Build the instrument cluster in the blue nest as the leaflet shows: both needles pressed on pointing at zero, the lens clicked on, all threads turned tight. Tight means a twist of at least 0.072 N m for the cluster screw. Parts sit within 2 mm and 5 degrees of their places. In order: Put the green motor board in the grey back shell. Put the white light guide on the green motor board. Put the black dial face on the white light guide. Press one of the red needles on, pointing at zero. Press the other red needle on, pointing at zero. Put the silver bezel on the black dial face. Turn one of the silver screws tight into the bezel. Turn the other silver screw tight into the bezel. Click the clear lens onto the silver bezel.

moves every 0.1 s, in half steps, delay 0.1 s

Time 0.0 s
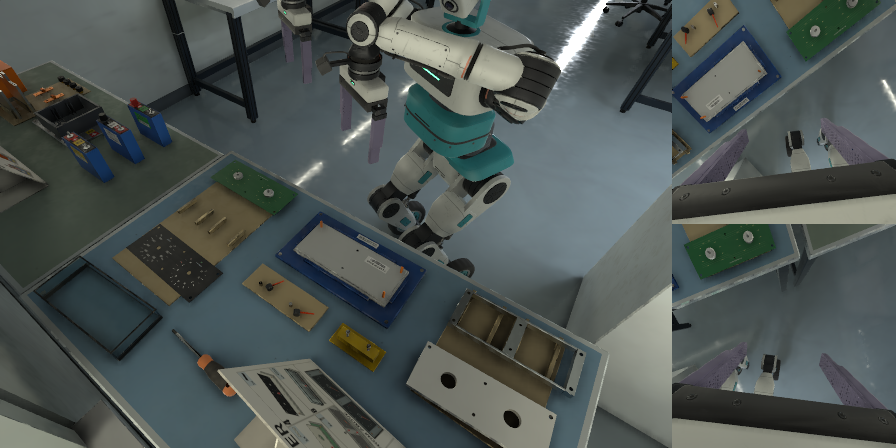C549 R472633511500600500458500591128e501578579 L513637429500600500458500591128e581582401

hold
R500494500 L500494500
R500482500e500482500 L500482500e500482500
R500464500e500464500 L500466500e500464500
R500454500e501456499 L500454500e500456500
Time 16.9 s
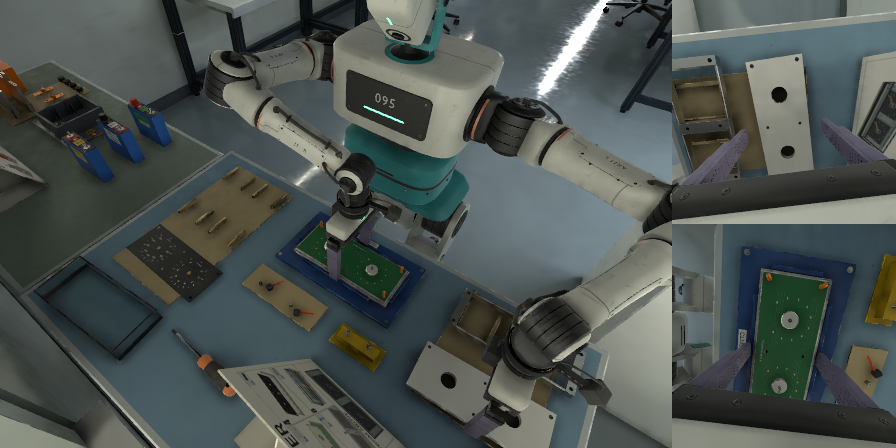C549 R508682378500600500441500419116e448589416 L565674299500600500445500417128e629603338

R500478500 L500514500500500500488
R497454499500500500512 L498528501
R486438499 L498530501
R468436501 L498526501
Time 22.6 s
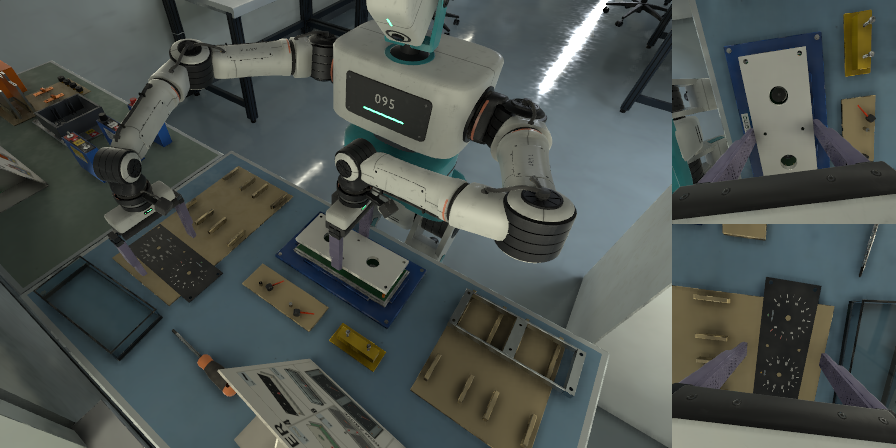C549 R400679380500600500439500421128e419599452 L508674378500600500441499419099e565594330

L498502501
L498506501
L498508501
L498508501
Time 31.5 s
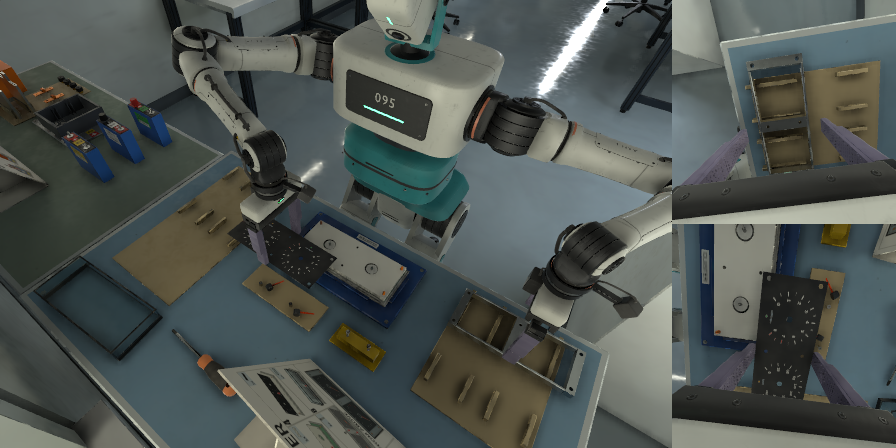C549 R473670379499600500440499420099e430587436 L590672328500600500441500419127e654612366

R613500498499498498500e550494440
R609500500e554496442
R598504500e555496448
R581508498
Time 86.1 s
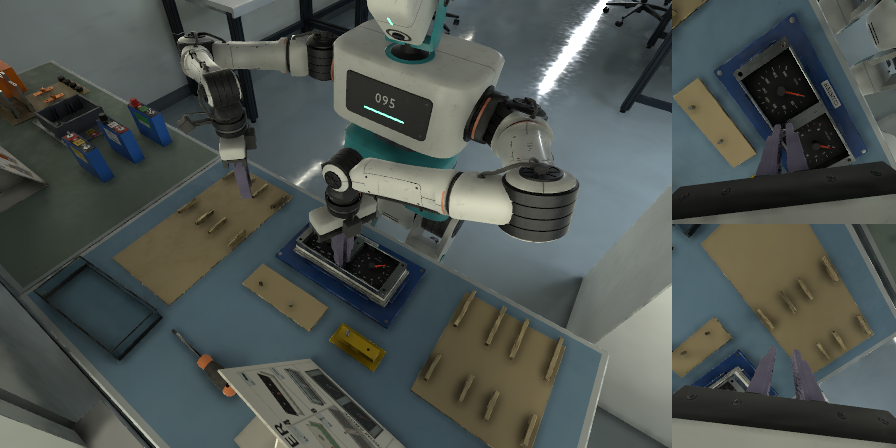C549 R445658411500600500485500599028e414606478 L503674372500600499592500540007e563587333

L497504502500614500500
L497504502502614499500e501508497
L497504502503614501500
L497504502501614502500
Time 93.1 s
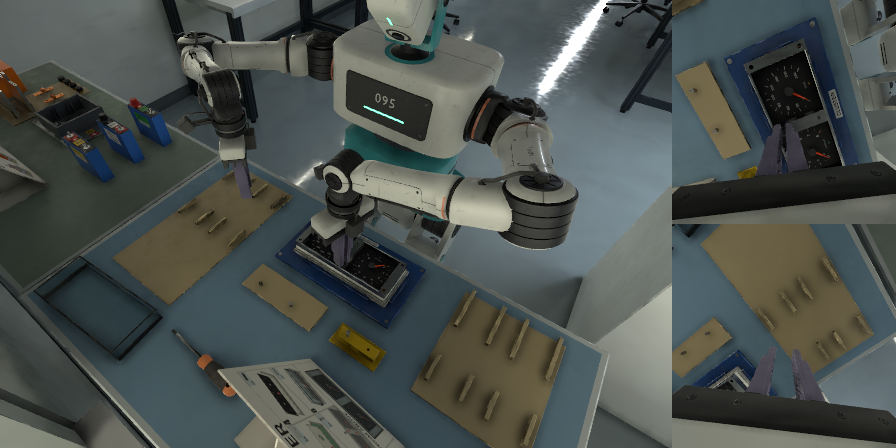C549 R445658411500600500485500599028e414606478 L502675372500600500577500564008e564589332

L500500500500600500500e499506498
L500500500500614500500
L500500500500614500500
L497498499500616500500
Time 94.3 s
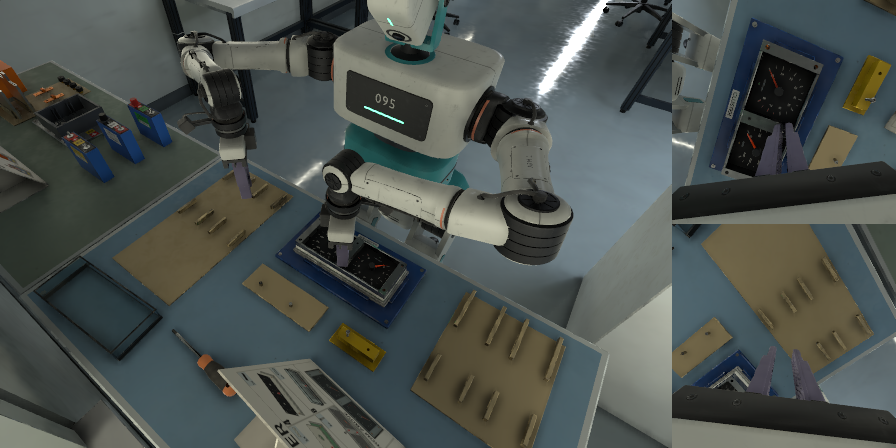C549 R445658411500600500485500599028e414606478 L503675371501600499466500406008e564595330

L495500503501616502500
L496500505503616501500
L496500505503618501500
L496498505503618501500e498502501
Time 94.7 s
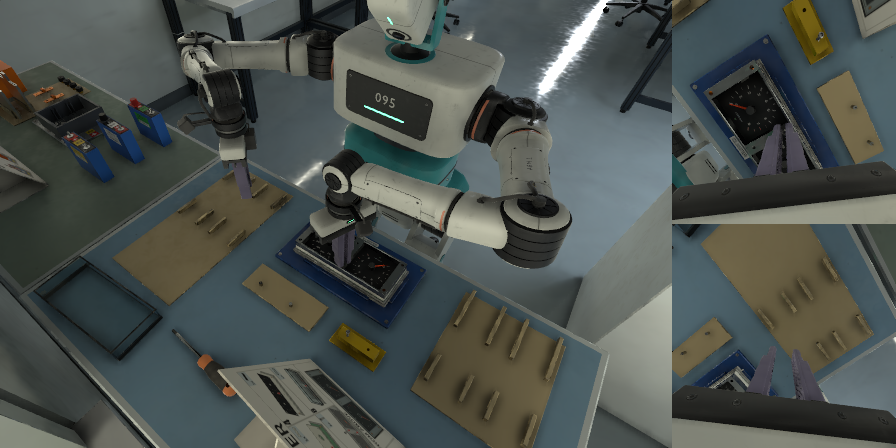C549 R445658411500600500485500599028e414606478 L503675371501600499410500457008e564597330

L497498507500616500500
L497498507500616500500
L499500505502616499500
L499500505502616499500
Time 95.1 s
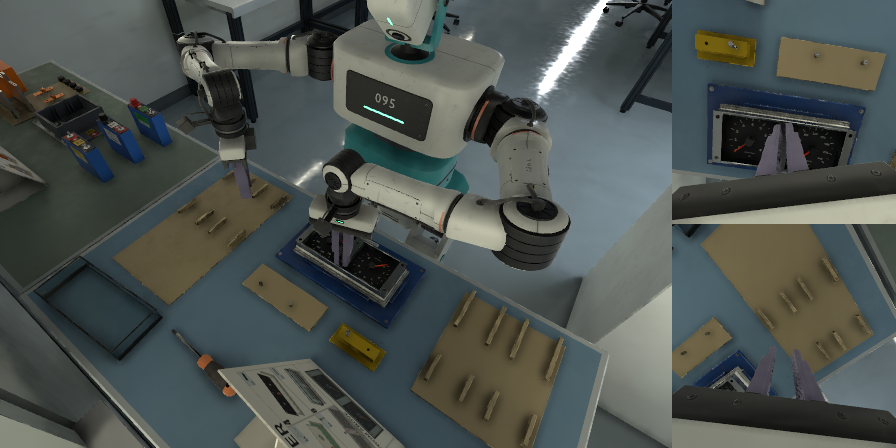C549 R445658411500600500485500599028e414606478 L503675371500600499415501553008e564598330

L498498504502618499500e502498499
L499498503502618499500
L499498503500616500500
L499498503500616500500
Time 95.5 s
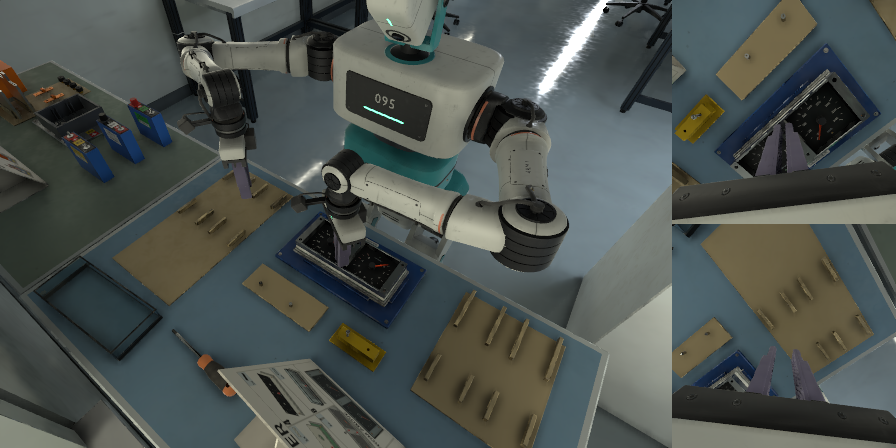C549 R445658411500600500485500599028e414606478 L502675372500600500489500599008e564599330

L499498503500608500510
L500498500500566500507
L500498500500522500500
hold
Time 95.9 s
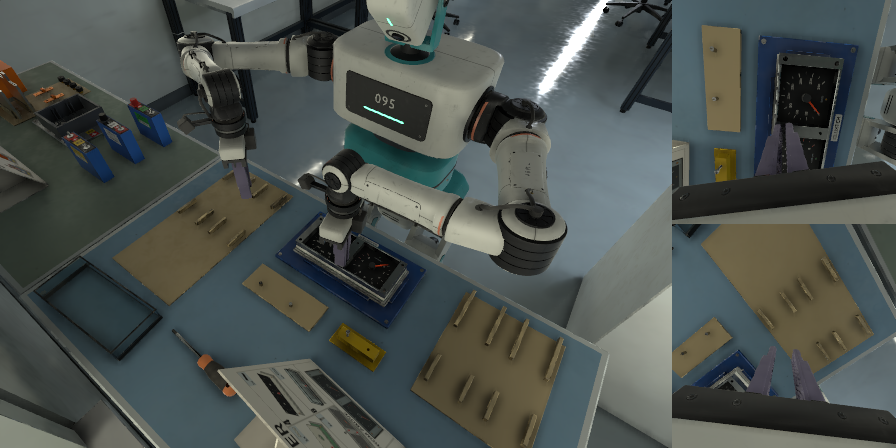C549 R445658411500600500485500599028e414606478 L502675372500600500540500592008e564600330

L500500500
hold
L500502500500492500500
L500500500500450500500e498494501
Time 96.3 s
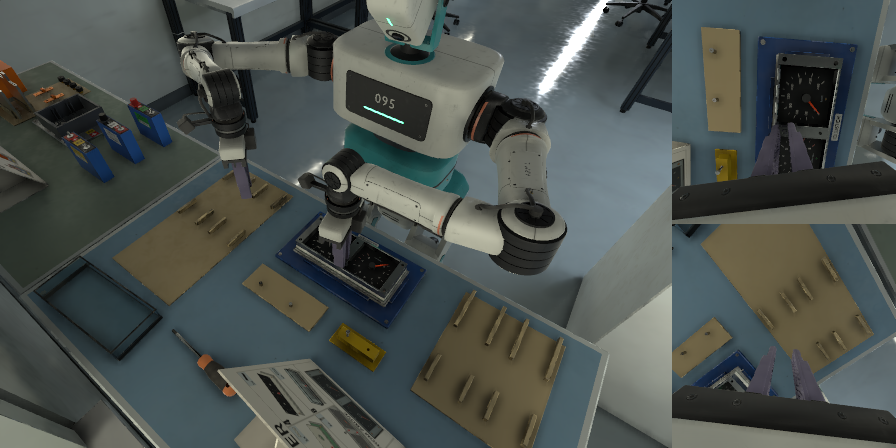C549 R445658411500600500485500599028e414606478 L502674372500600500538500592015e564600330

L502500499500406500500
L500500500500388500500
L500500500500384500500e498494501
L500500500500384500500
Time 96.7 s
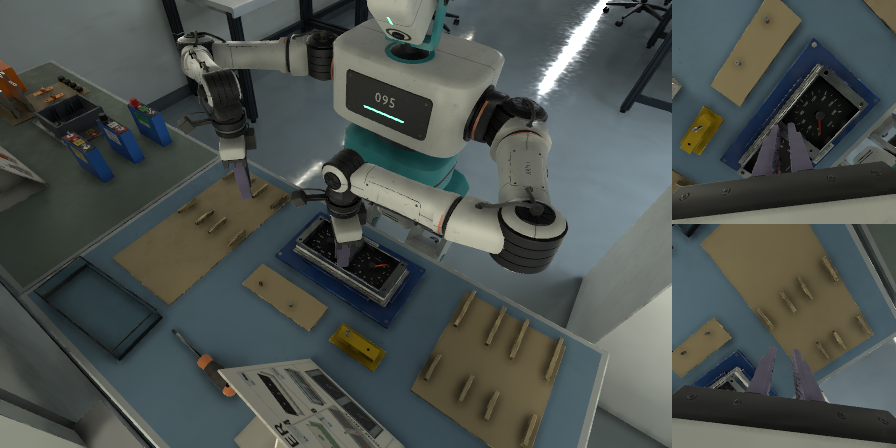C549 R445658411500600500485500599028e414606478 L502675372500600500471500596015e564600330

L500500500500384500500
L500500500500384500500e501488502
L500500500500384500500
L500498500500384500500
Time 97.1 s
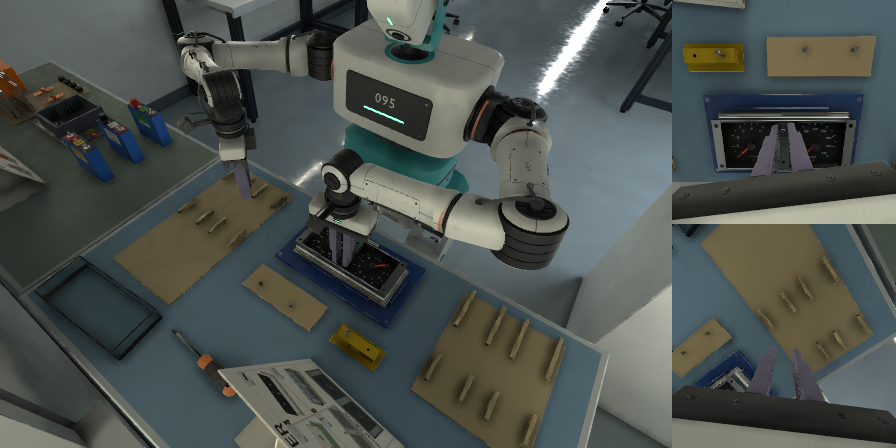C549 R445658411500600500485500599028e414606478 L502675372501600500404501526015e564597330

L500500500498384501500
L500500500498384501500
L500500500501384502500
L500500500501384502500e503488501
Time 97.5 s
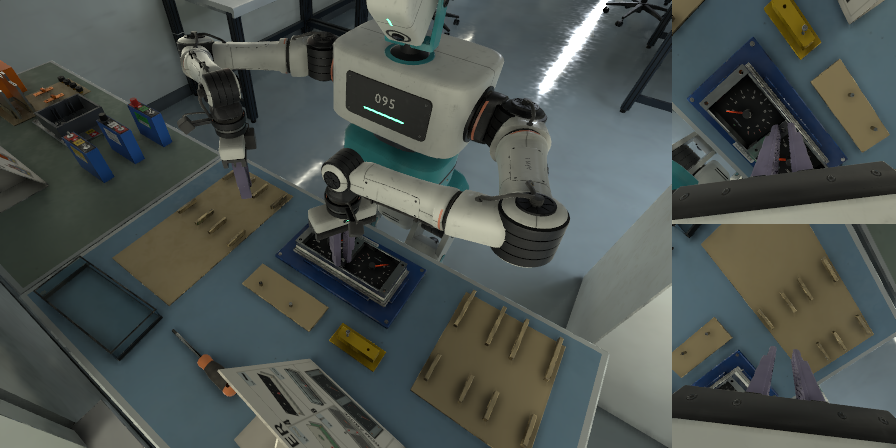C549 R445658411500600500485500599028e414606478 L502674372500600500419500441015e564596330

L501500502500384500500
L501500502500384500500
L500500500500384500500
L499500498500384500500
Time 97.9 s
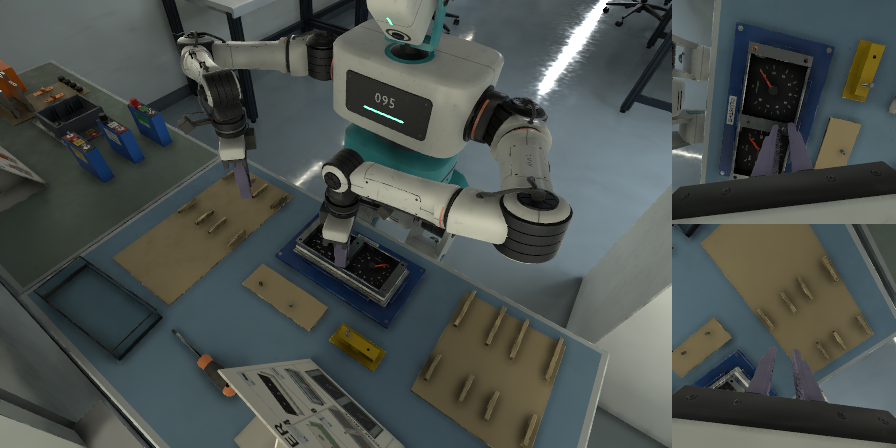C549 R445658411500600500485500599028e414606478 L502674372500600500495500400015e564594331

L500500500500384500500
L500500500498384501500e499486503
L500500500498384501500
L500500500500384500500
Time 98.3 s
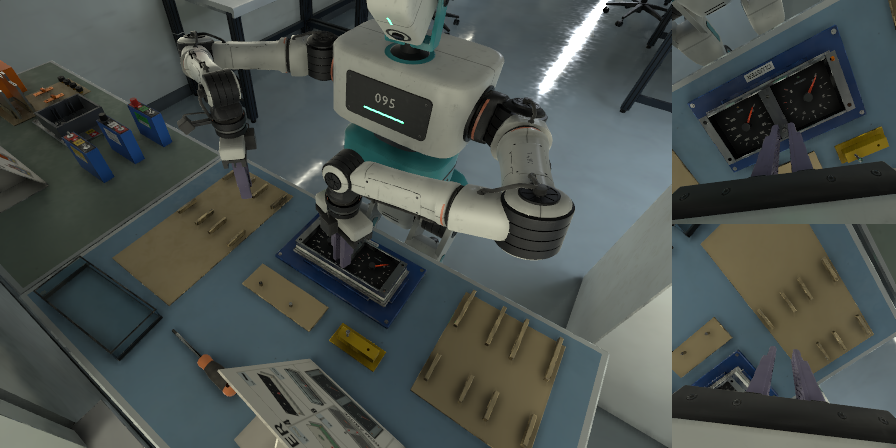C549 R445658411500600500485500599028e414606478 L502674372500600500575500434015e564592331

L500500500500384500500
L500500500500384500500e498486504
L501500502500384500500
L500500500500384500500
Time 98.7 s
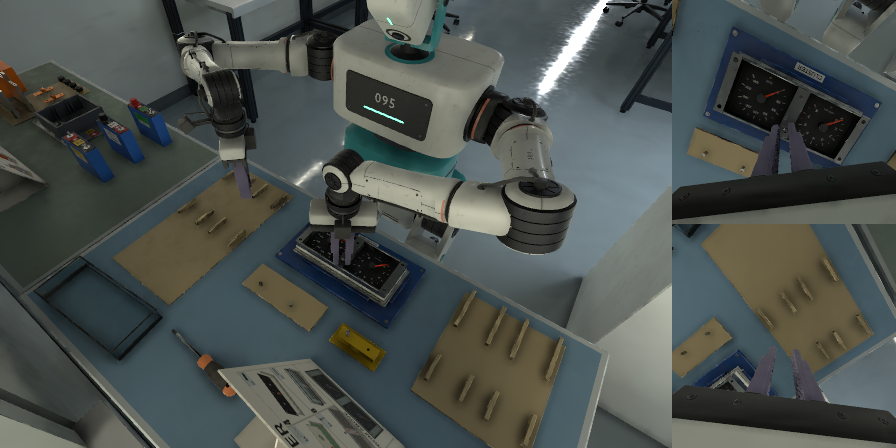C549 R445658411500600500485500599028e414606478 L502674372500600500598500518015e564590332

L500500500500392500485
L500500500500434500500
L500500500500478500500
hold
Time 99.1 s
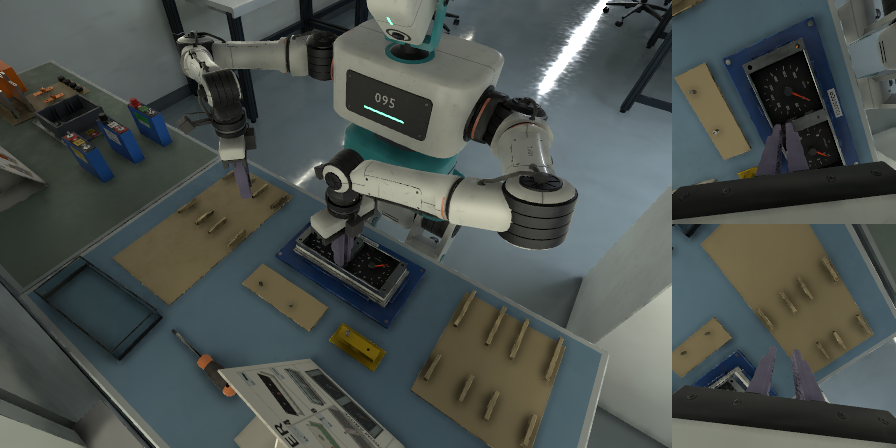C549 R445658411500600500485500599028e414606478 L502675372500600500577500564008e563589332

hold
hold
L500500500500550500500
L500500500500600500500e501508497
L499500498500614500500
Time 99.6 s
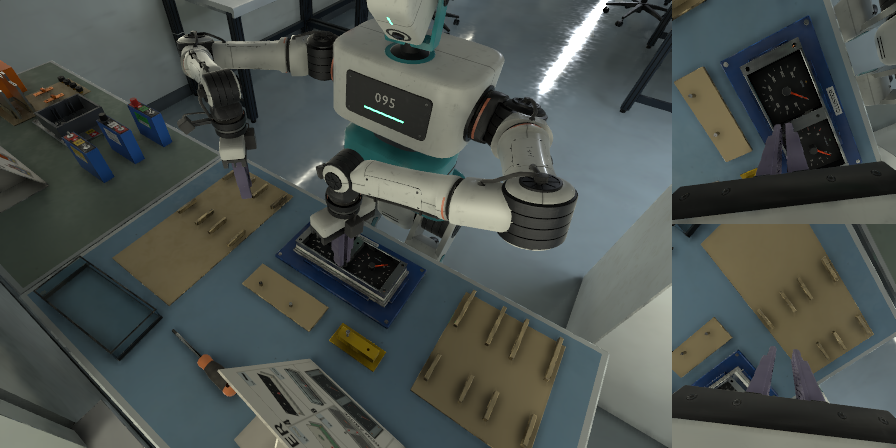C549 R445658411500600500485500599028e414606478 L503675372500600500586500551007e564589332

L497500499500614500500
L497500499500616500500
L497500499501616502500e502506499
L497500499501616502500
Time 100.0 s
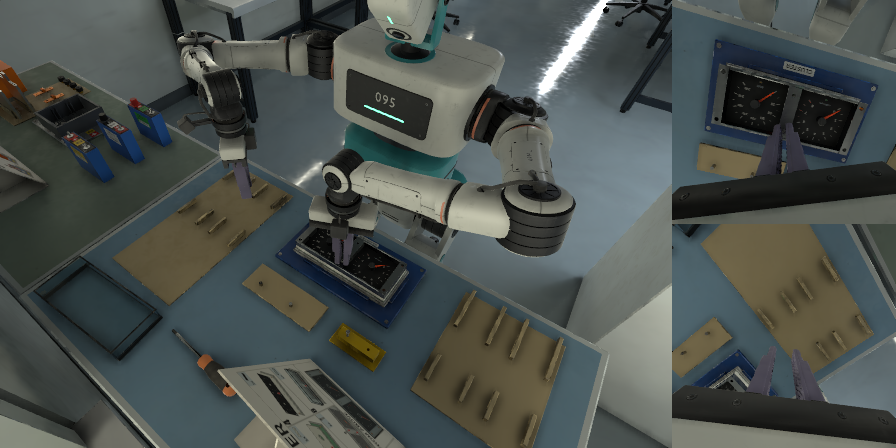C549 R445658411500600500485500599028e414606478 L503675372501600500590499456008e564592331

L496500500499616503500
L496500500501616502500
L496500500501618502500
L494500501501616502500e500502500
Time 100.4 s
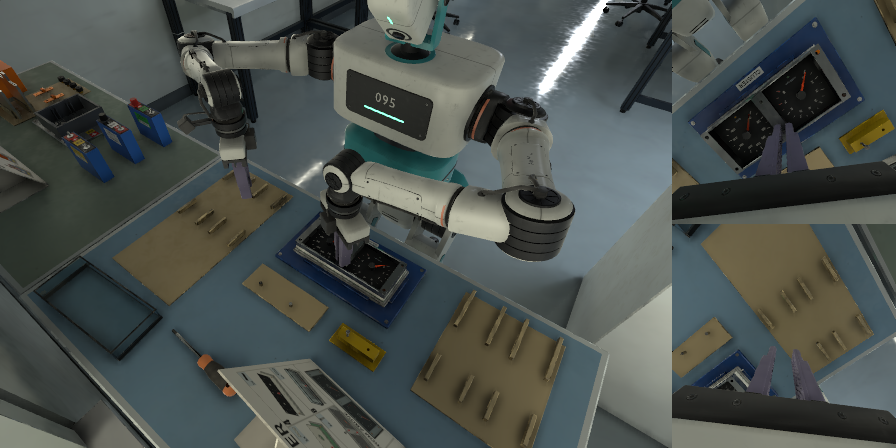C549 R445658411500600500485500599028e414606478 L503675372501600500521500402008e564595330

L495500503501616502500
L495500503501616502500
L495498503501616502500
L496498505501618502500
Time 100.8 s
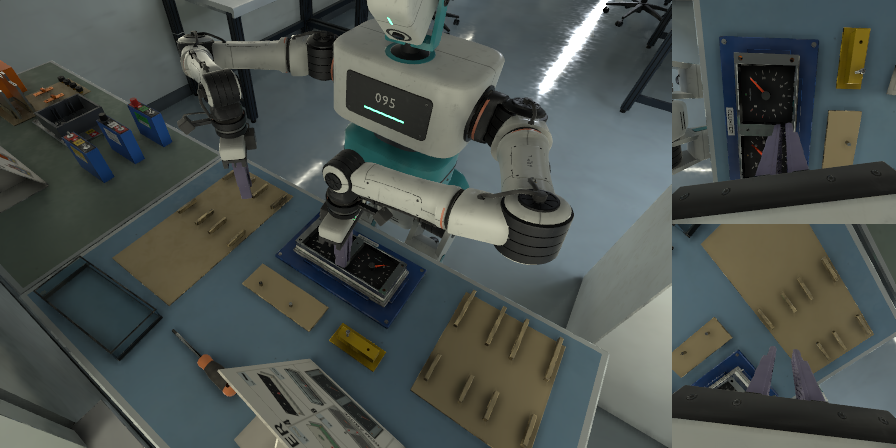C549 R445658411500600500485500599028e414606478 L503675371501600499437500422008e564596330

L496498505503618501500
L496498505503616501500e502502499
L496498505501616502500
L496498505501616502500
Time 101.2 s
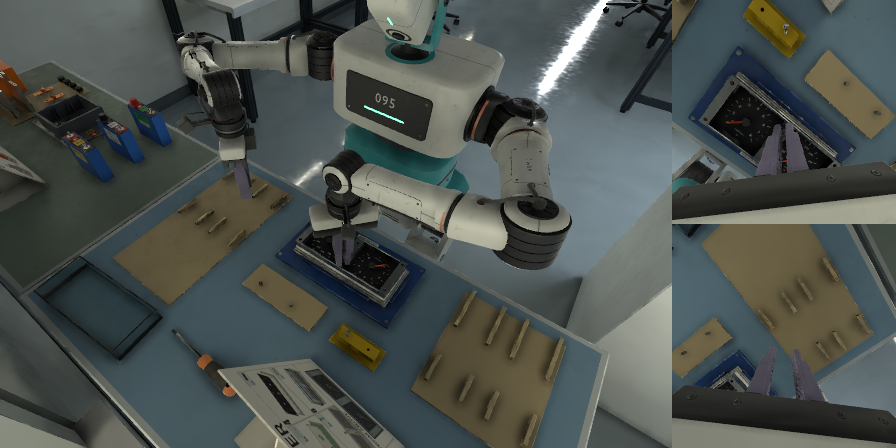C549 R445658411500600500485500599028e414606478 L503675371500600500400500501008e564597330

L498498504500616500500
L498498504500616500500
L499498505500618500500e498500501
L499498503500618500500
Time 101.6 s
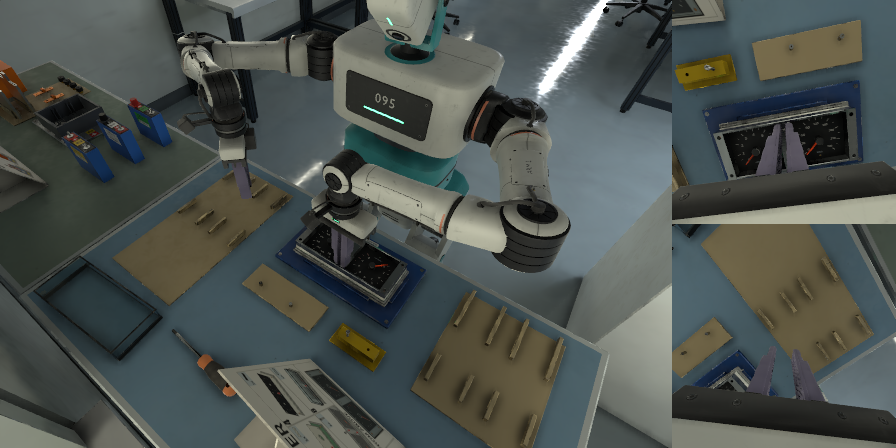C549 R445658411500600500485500599028e414606478 L502675371500600500438500578008e564599330

L499498503500616500500
L499500503500616500500
L499498503500608500510e498498501
L500498500500566500507
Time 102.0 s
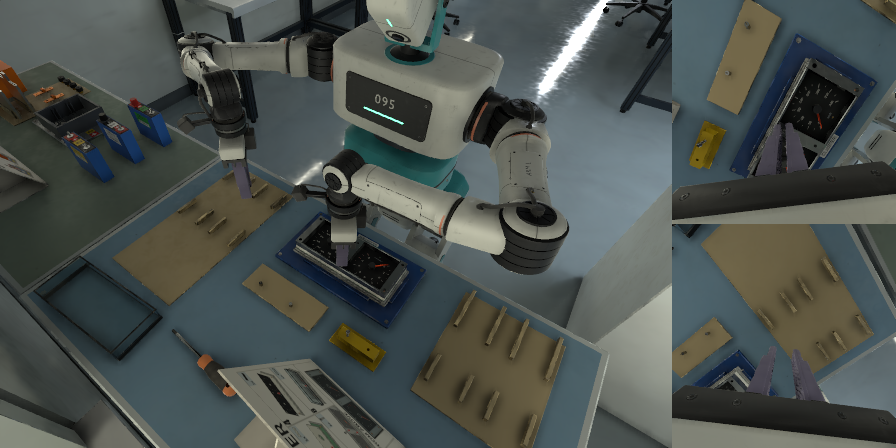C549 R445658411500600500485500599028e414607478 L502675372500600500522500598008e564600330

L500498500500522500500
L500498500500504500500
hold
hold
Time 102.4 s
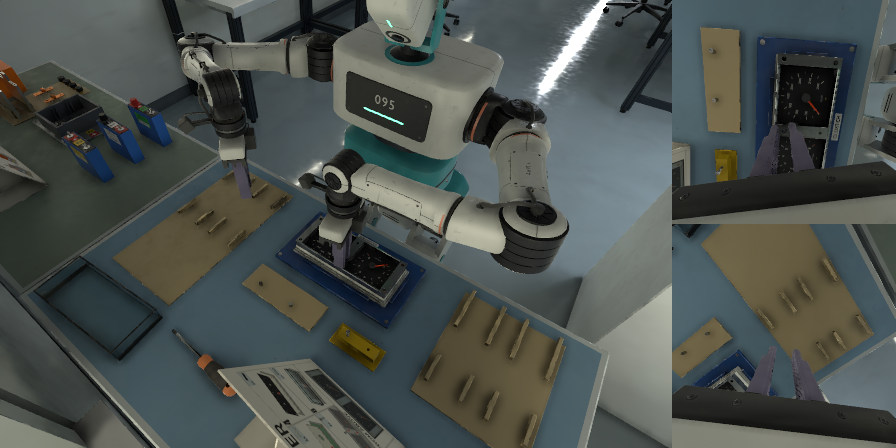C549 R445658411500600500485500599028e414607478 L502674372500600500541500591015e564599330

L500502500500490500500
L500502500500450500500
L500500500500406500500
L500500500500388500500
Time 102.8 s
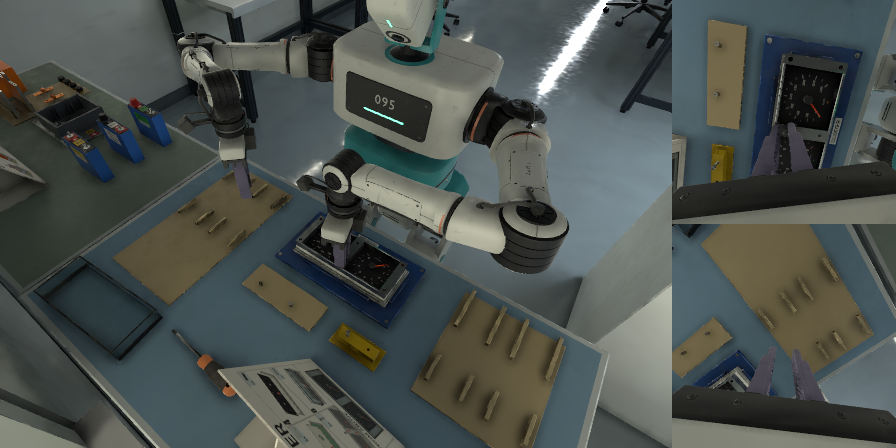C549 R445658411500600500485500599028e414607478 L502675372500600500515500599015e564599330

L500500500500384500500
L500500500500384500500
L500500500500384500500e500490500
L500500500500384500500
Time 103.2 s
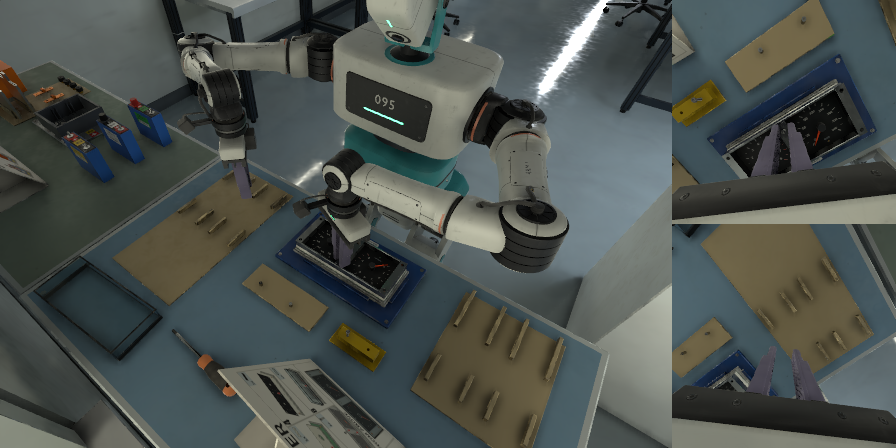C549 R445658411500600500485500599028e414606478 L502675372500600500432500574015e564598330

L500500500500384500500
L500500500500384500500
L500500500501384502500e503490501
L500500500501384502500
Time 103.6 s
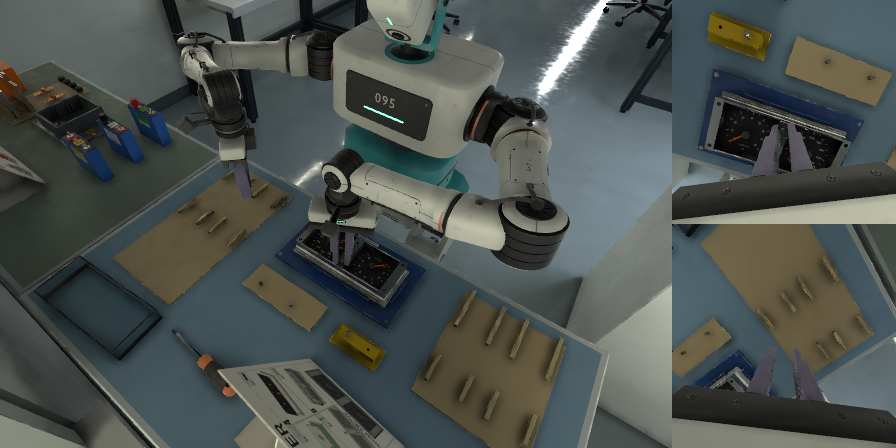C549 R445658411500600500485500599028e414606478 L502674372500600500400500493015e564597330

L500500500500384500500
L500500500500384500500
L500500500500384500500
L500500500500384500500e501486502
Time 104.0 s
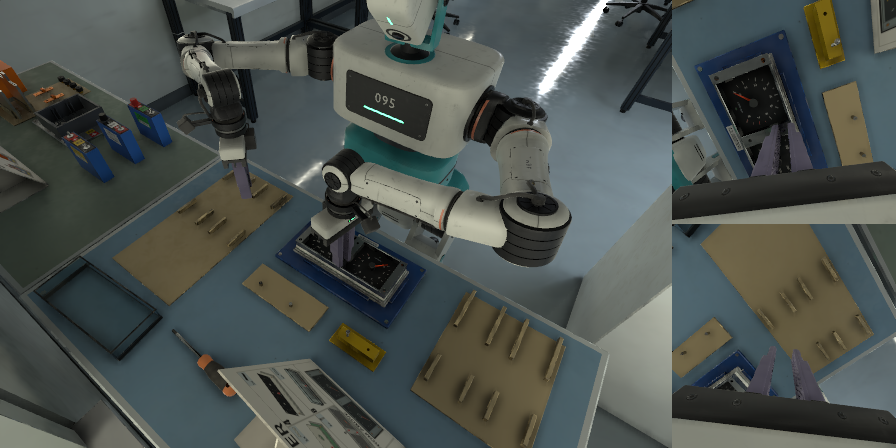C549 R445658411500600500485500599028e414606478 L502674372500600500443500418015e564596330

L500500500500384500500
L500500500500384500500
L500500500500384500500
L500500500500384500500
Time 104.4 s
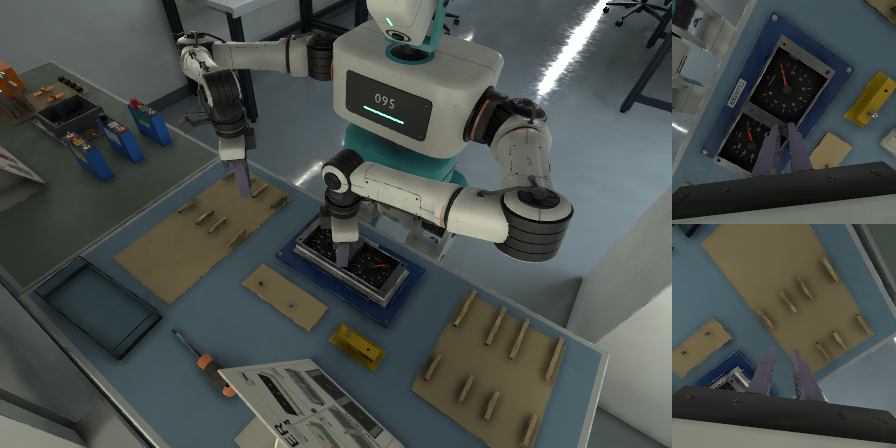C549 R445658411500600500485500599028e414606478 L502675372500600500528500404015e564594331

L500500500500384500500
L500500500498384501500e499484503
L500500500498384501500
L500500500500384500500
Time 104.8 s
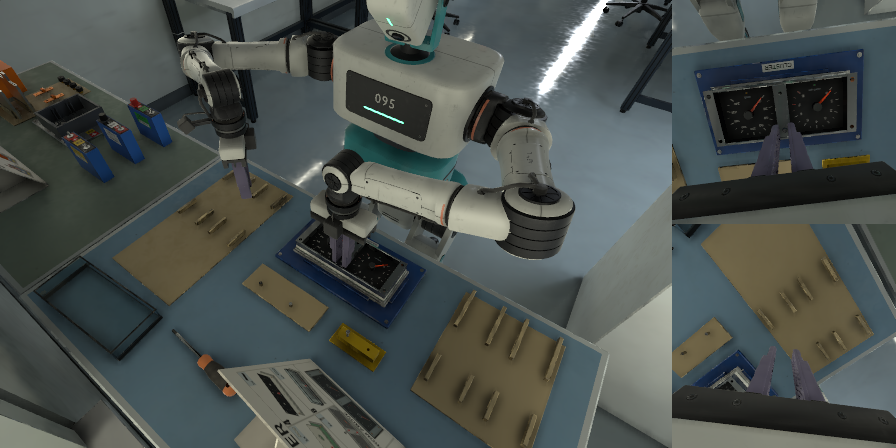C549 R445658411500600500485500599028e414606478 L502675372500600499593500462015e564591331

L500500500502384499500
L500500500500384500500
L500500500500392500485e498486504
L500500500500434500500
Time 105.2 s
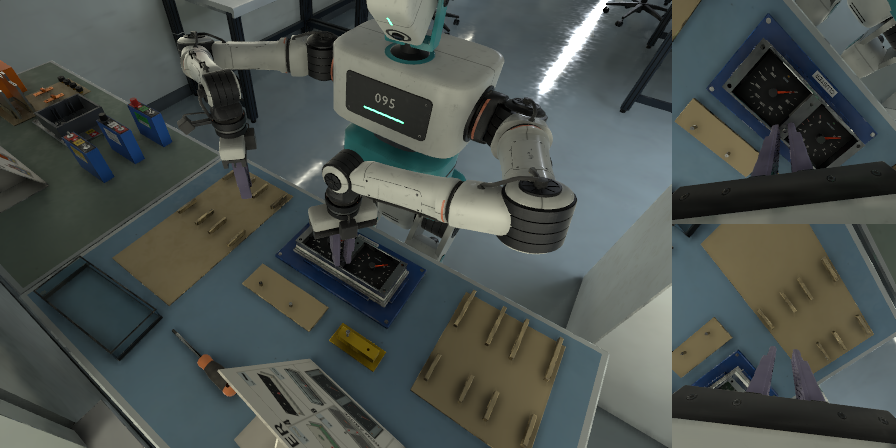C549 R445658411500600500485500599028e414606478 L502675372500600500588500548015e563589332

L500500500500478500500
hold
hold
hold
L500500500500550500500
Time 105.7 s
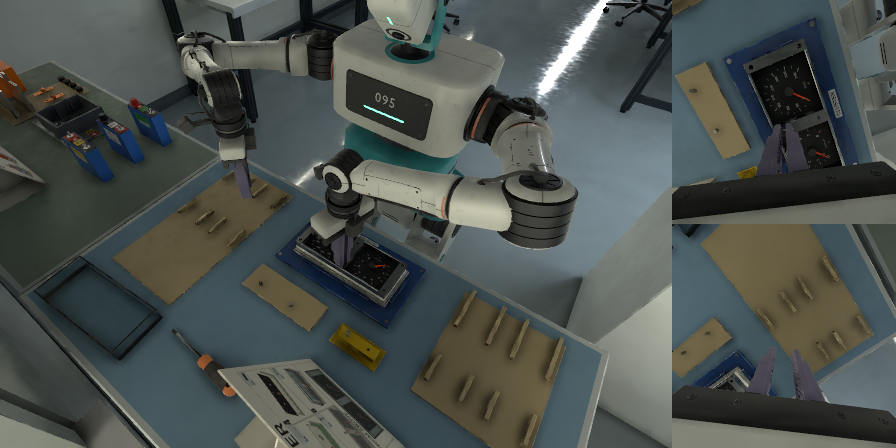C549 R445658411500600500485500599028e414606478 L502675372500600500577500564008e563589332

L500500500500600500500
L500500500500614500500
L499500498500616500500
L497500499500616500500e501508497
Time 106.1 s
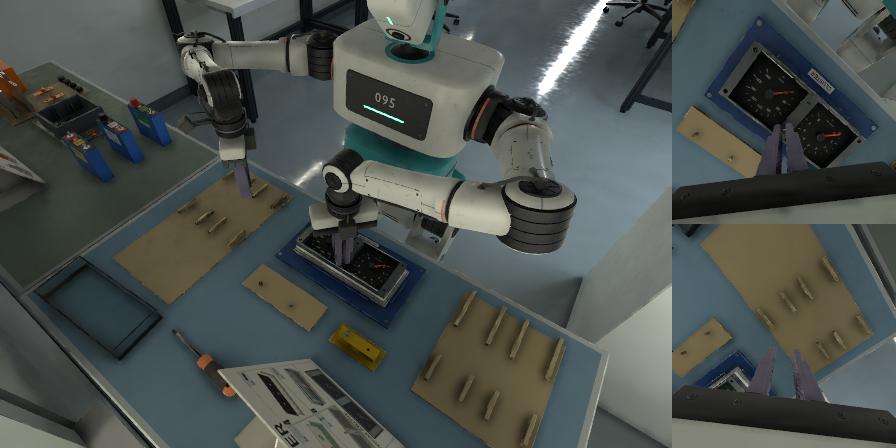C549 R445658411500600500485500599028e414606478 L503675372500600500600500498008e564592331

L497500499500616500500
L497500499501616502500
L496500500501616502500
L496500500501616502500e500504500
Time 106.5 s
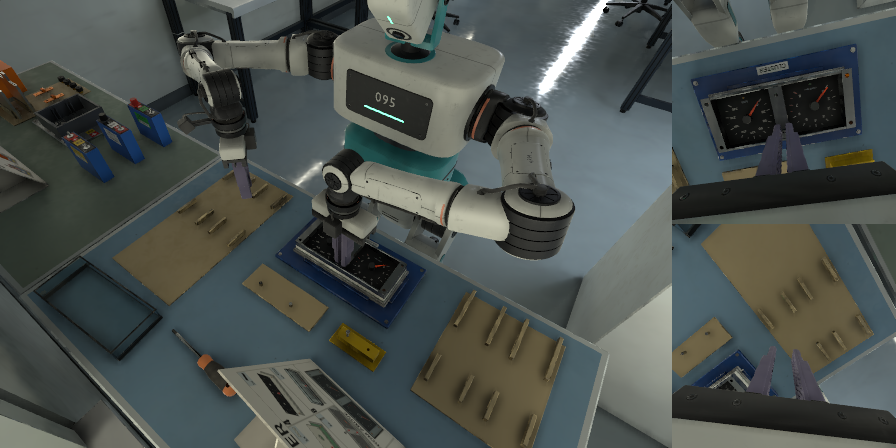C549 R445658411500600500485500599028e414606478 L503675372501600500561500421008e564594331

L496500500501616502500
L496500500501616502500
L495500503501616502500
L495500503501616502500
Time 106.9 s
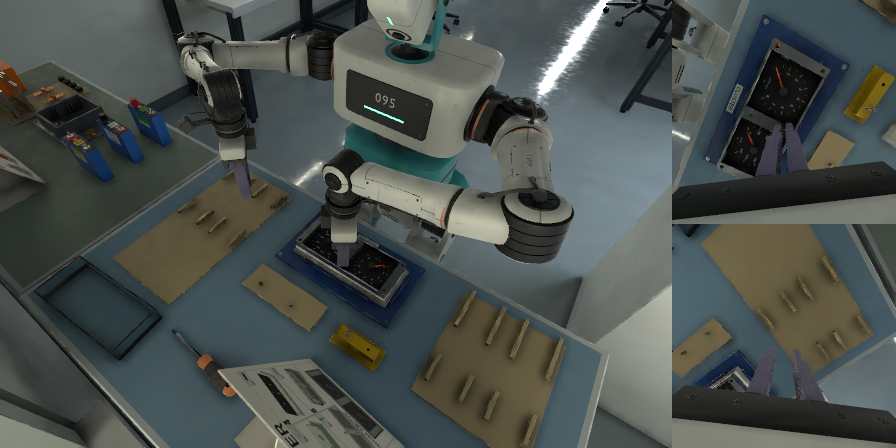C549 R445658411500600500485500599028e414606478 L503675371501600499477500403008e564595330

L495500503501618502500e502504499
L496500505503618501500
L496500505503616501500
L496498505503616501500
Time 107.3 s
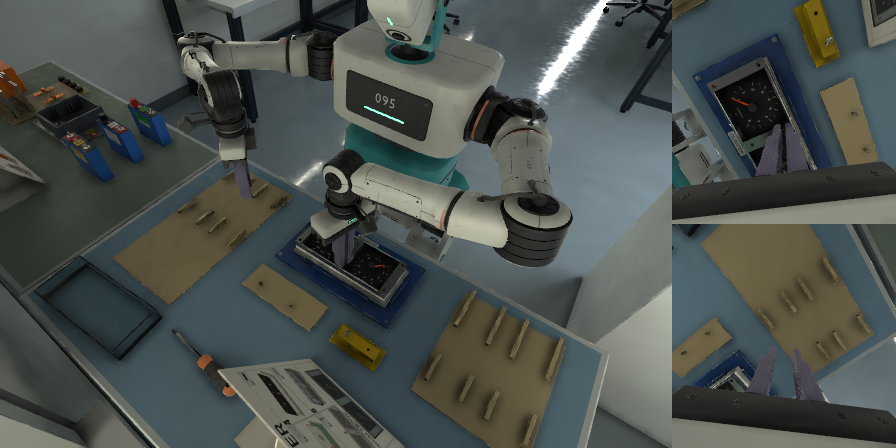C549 R445658411500600500485500599028e414606478 L503675371501600499409500458008e564597330

L497498507501616502500e500500500
L499498505501616502500
L499498505502618499500
L498500504502618499500
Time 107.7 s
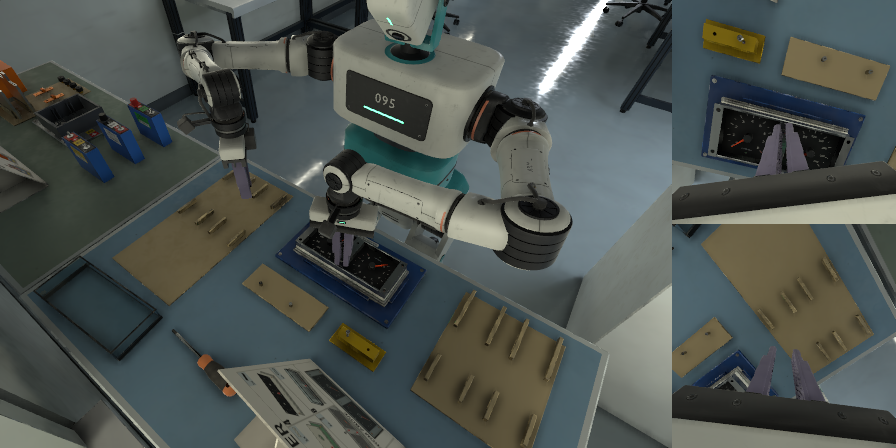C549 R445658411500600500485500599028e414606478 L503675371500600499406500534008e565598330

L498500504500616500500
L499498503500616500500e498498501
L499498503500616500500
L499498503500616500500
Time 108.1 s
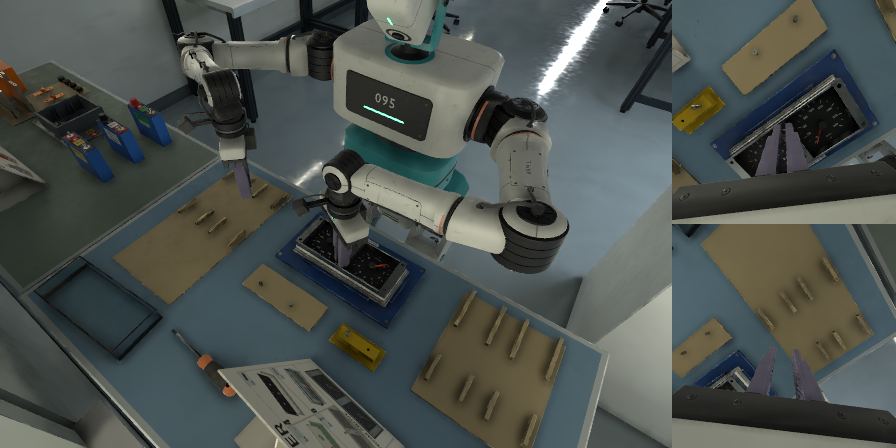C549 R445658411500600500485500599028e414606478 L502675372500600500479500598008e564599330

L501498502500608500510
L500498500500566500507
L500498500500522500500
L500498500500504500500
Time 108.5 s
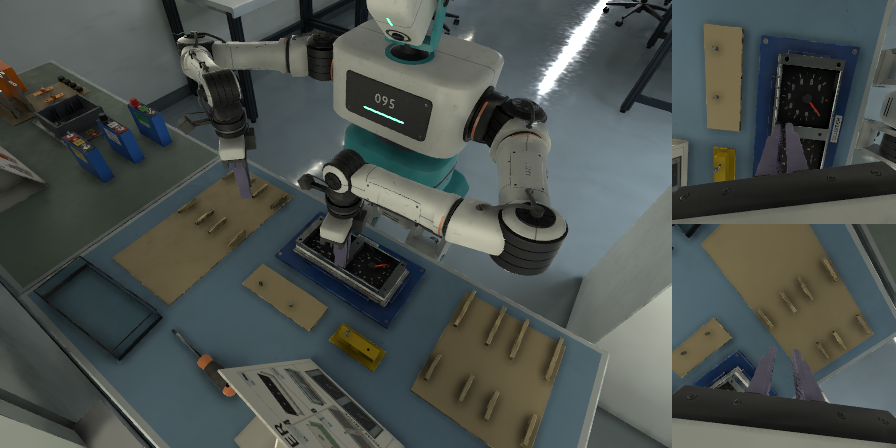C549 R445658411500600500485500599028e414606478 L502675372500600500541500591008e564600330

hold
hold
L500502500500490500500
L500502500500450500500
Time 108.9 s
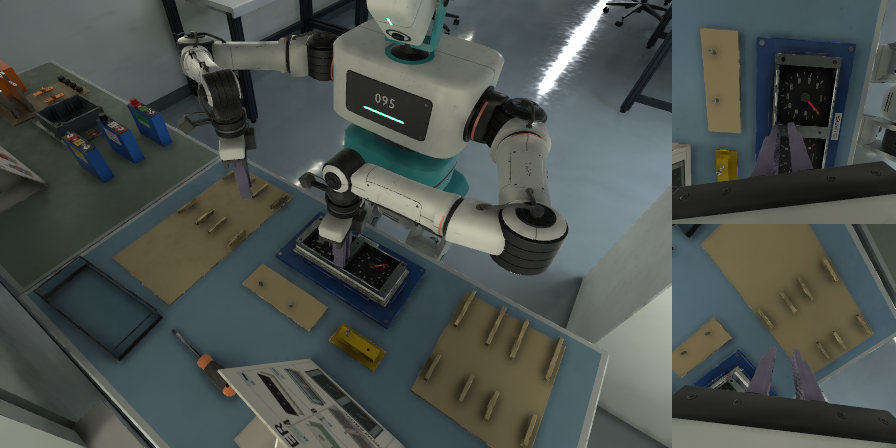C549 R445658411500600500485500599028e414606478 L502674372500600500540500592015e564600330

L500500500500406500500e497494502
L500500500500388500500
L500500500500384500500
L500500500500384500500e498494501
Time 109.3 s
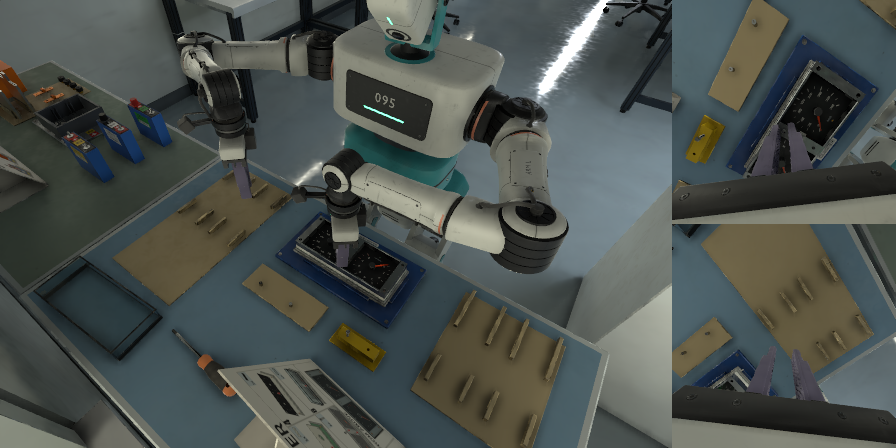C549 R445658411500600500485500599028e414606478 L502674372500600500472500596015e564599330

L500500500500384500500
L500500500500384500500
L500500500500384500500e499488503
L500500500501384502500
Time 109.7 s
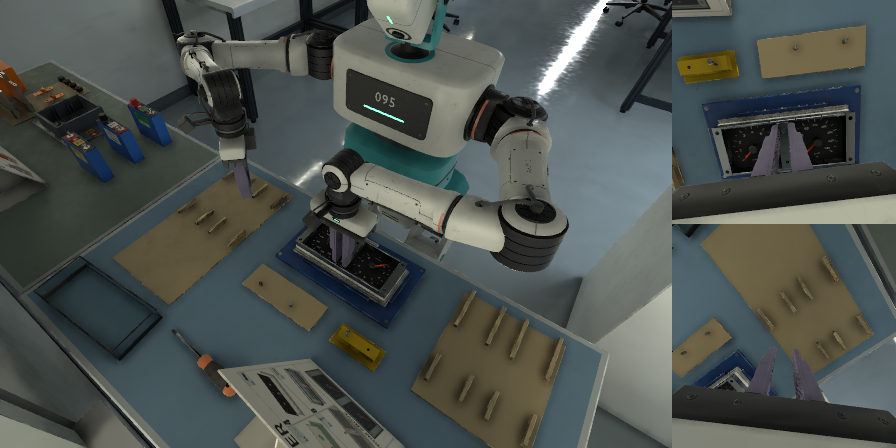C549 R445658411500600500485500599028e414606478 L502675372500600500412500548015e564599330

L500498500501384502500
L500498500500384500500
L500500500500384500500
L500502500500384500500
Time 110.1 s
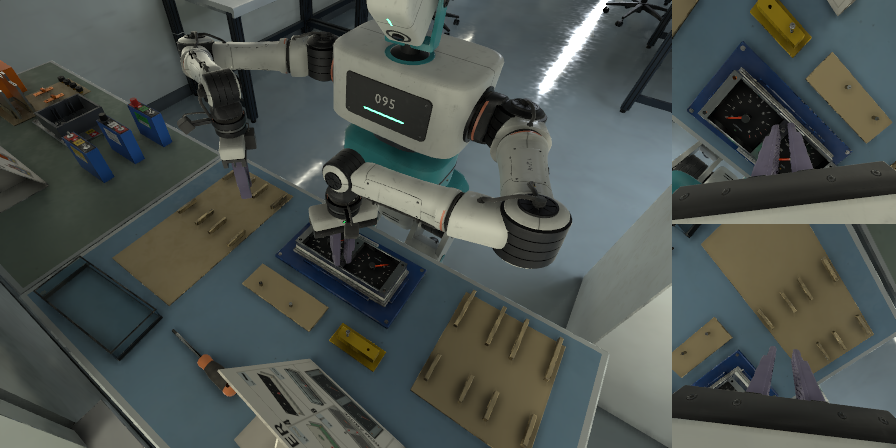C549 R445658411500600500485500599028e414606478 L502674372500600500413500451015e564597330

L500502500500384500500e500490500
L500500500500384500500
L500500500500384500500
L500500500500384500500
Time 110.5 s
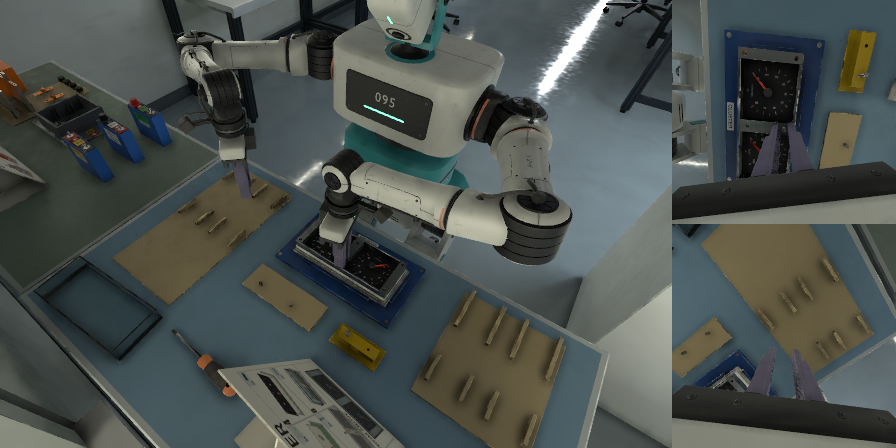C549 R445658411500600500485500599028e414606478 L502674372500600500473500404015e564595330

L500500500500384500500e501486502
L500500500500384500500
L500498500498384501500
L500500500498384501500
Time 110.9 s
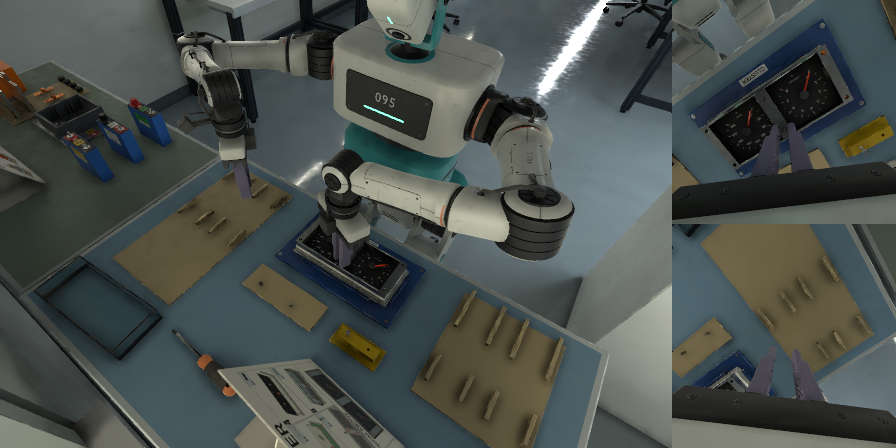C549 R445658411500600500485500599028e414606478 L502674372500600500567500426015e564593331

L500500500500384500500
L500500500500384500500e499486503
L500500500500384500500
L501500502500384500500
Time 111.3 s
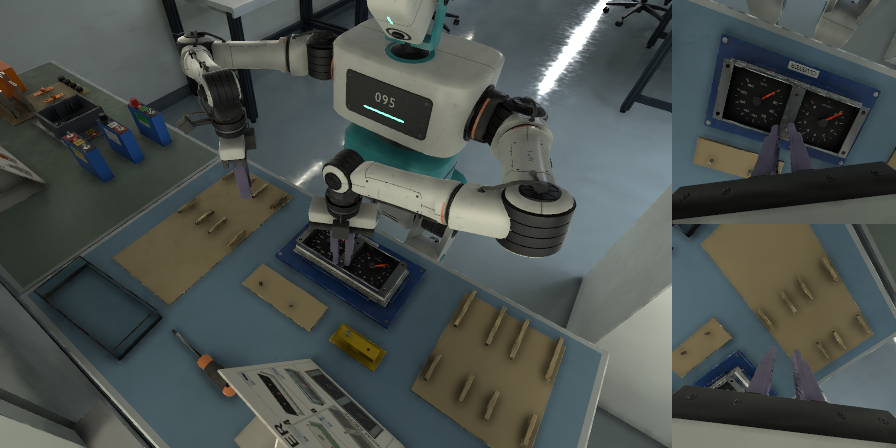C549 R445658411500600500485500599028e414606478 L502674372500600500600500506015e564590331

L500500500500392500485
L500500500500434500500
L500500500500478500500
hold
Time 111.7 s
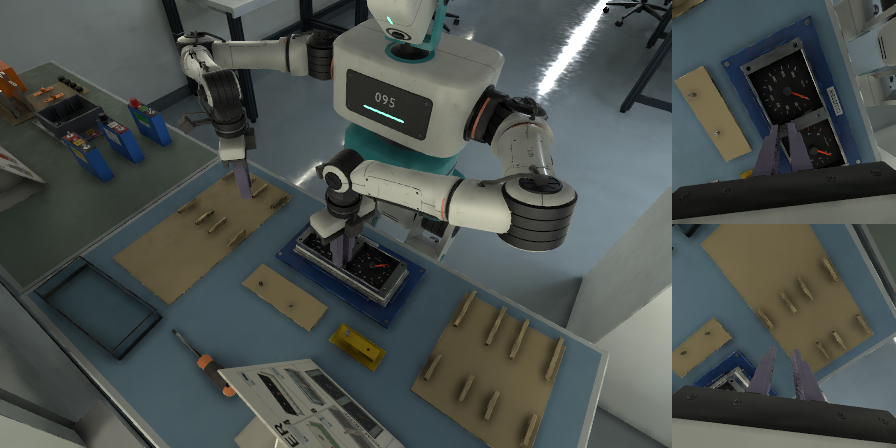C549 R445658411500600500485500599028e414606478 L502675372500600500577500564008e563589332

L500500500500500500500
hold
hold
L500500500500550500500e500502500
L500500500500600500500
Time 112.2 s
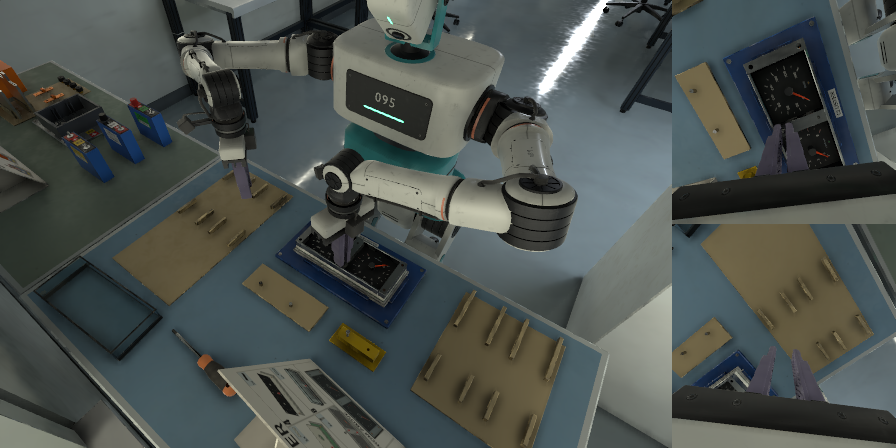C549 R445658411500600500485500599028e414606478 L503675372500600500586500551008e564590332

L500500500500614500500
L497500499500616500500
L497500499500616500500e502504499
L497500499500616500500
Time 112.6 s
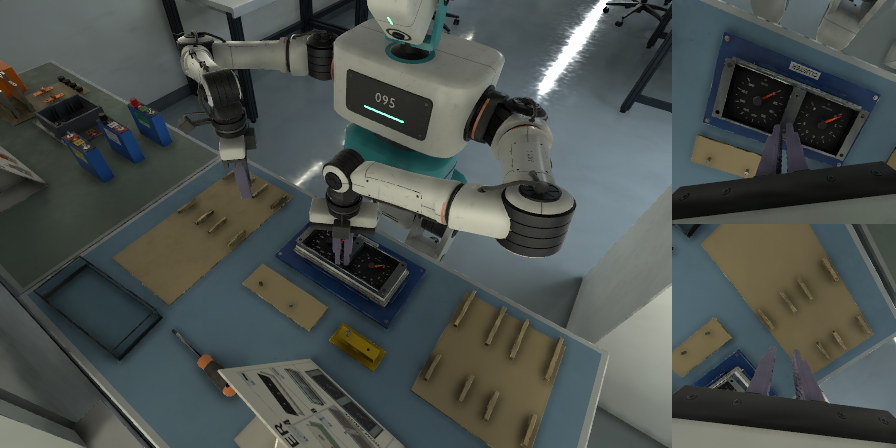C549 R445658411500600500485500599028e414606478 L503675372500600500594500465008e564592331

L497500499501616502500
L496500500501616502500
L496500500501616502500
L496500500501616502500e502502499
